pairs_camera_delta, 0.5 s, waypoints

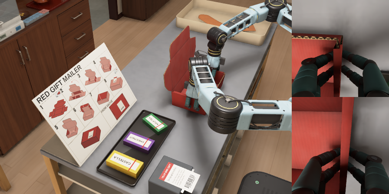R 307 -88 1489, -2 80 60, 44 -53 72, 3, tips 18 -2 129, 19 17 130, -19 16 130, -19 -3 130. L 207 40 1332, 4 72 69, -45 63 -63, 3, tips 19 8 128, 19 -11 128, -19 -12 128, -19 7 128. Base. Camera 1764, -1 -77 -64

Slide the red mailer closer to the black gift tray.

R: position x=+0 y=+0 z=+1 rotation rx=+0.0 ry=+0.1 rz=+0.4 grip=+37 thumb thumb_x=+0 thumb_y=-23 thumb_z=+2 index index_x=+0 index_y=+16 index_z=+1 middle middle_x=+0 middle_y=+16 middle_z=+1 ring ring_x=+0 ring_y=-23 ring_z=+1 | L: position x=+0 y=+0 z=+0 rotation rx=-0.1 ry=+0.1 rz=-0.1 grip=+24 thumb thumb_x=+0 thumb_y=+13 thumb_z=+2 index index_x=+0 index_y=-13 index_z=+2 middle middle_x=+0 middle_y=-13 middle_z=+2 ring ring_x=+0 ring_y=+15 ring_z=+2 | base forward=+0 left=+0 turn_left=+0.0
